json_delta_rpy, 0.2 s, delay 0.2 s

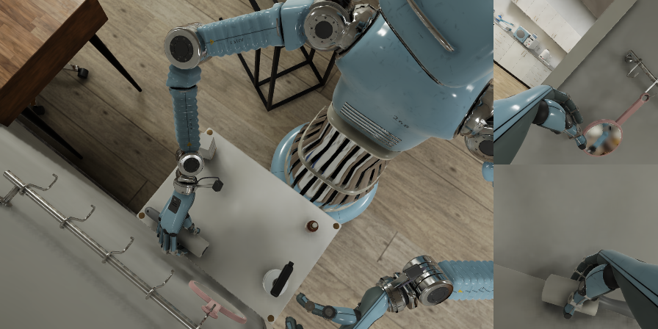R 562 -207 792, 1 47 -89, 100 3 3, 45, tips 16 60 128, 25 121 127, 6 122 127, -11 120 123, -27 120 106. L 529 89 1189, 17 -98 -13, -99 -16 -3, 28, tips 16 -67 127, 25 -111 127, 7 -111 127, -11 -112 122, -27 -115 106. Camera 518 -40 1994, -18 -14 -97, -61 80 0

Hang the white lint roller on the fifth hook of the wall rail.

{"right": {"position": {"x": -10.4, "y": -0.1, "z": 41.1}, "rotation": {"roll": 2.0, "pitch": -3.6, "yaw": 3.4}, "grip": 0.26, "middle": {"middle_x": 0.0, "middle_y": -0.8, "middle_z": -1.0}}, "left": {"position": {"x": 0.0, "y": -0.1, "z": 0.0}}}
